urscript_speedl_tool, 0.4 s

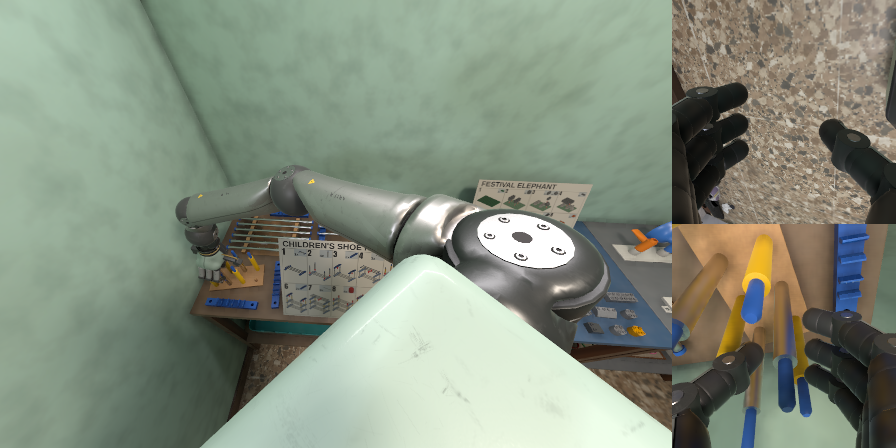R -404 710 357, -20 98 2, -15 -2 -99, 28, tips 0 -24 145, 23 22 147, 0 22 146, -23 22 147. L -74 1091 -468, 2 91 -41, 25 39 89, 50, tips 0 34 145, 23 -33 147, 0 -33 147, -23 -33 147. Base. Head -41 52. Camera 1615, 0 78 62, 100 0 0

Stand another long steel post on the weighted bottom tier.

speedl(in_tool([0.000, 0.000, 0.000, 0.00, 0.00, 0.00]), a=5) # right
rq_move(255) # right
set_thumb([0.000, 0.018, -0.001]) # right
set_index([0.000, -0.041, -0.006]) # right
set_middle([0.000, -0.062, -0.022]) # right
set_ring([0.000, -0.041, -0.006]) # right
speedl(in_tool([0.000, 0.000, 0.000, 0.00, 0.00, 0.00]), a=5) # left
rq_move(154) # left
set_thumb([0.000, 0.000, 0.000]) # left
set_index([0.000, 0.000, 0.000]) # left
set_middle([0.000, 0.000, 0.000]) # left
set_ring([0.000, 0.000, 0.000]) # left
set_base([0.000, 0.000, 0.000])
set_head([0.00, 0.00])
